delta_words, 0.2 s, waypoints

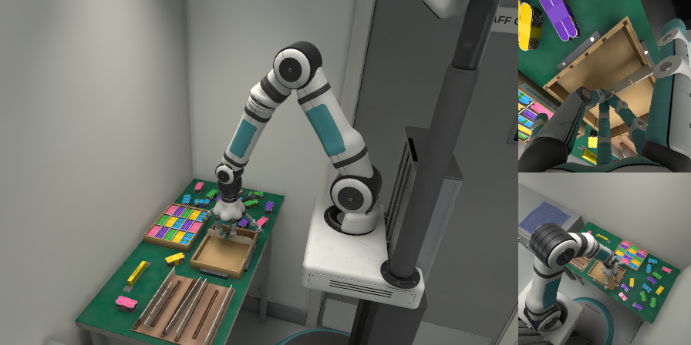R -64 867 1048, 0 100 0, -27 0 -96, 3, tips 0 -7 146, 106 -35 136, 7 8 147, -7 8 147, -105 -34 135. Base. Camera 917, 2 51 86, 100 -4 0

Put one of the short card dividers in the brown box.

R left 1 down 9 tipaway 0 close 3t500502499i500500499m497497498r503497498l499500500 B500500500
